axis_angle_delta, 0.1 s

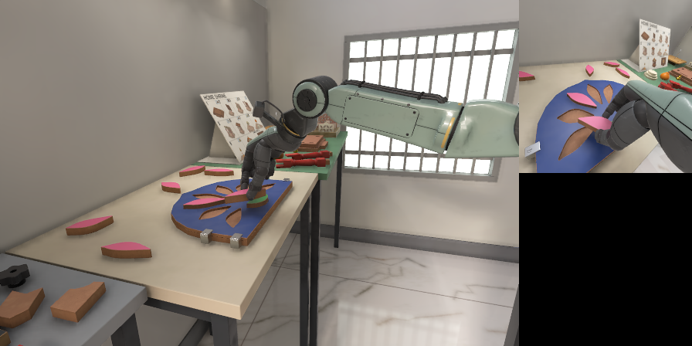R 392 300 69, -5 37 -93, 99 12 0, 14, tips 20 33 149, 20 79 150, 8 54 76, -13 51 68. Base. Camera -261 410 302, 94 -20 -28, -22 -98 -4

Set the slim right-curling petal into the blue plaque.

position: 3.0 -1.5 0.1; rotation: 0.00 0.00 1.00 6.5; gripper: 0.0; thumb: 0.1 1.0 -0.2; index: 0.1 -1.0 -0.2; middle: 0.0 0.0 0.0; ring: 0.0 0.0 0.0
base: 0.0 0.0 0.0
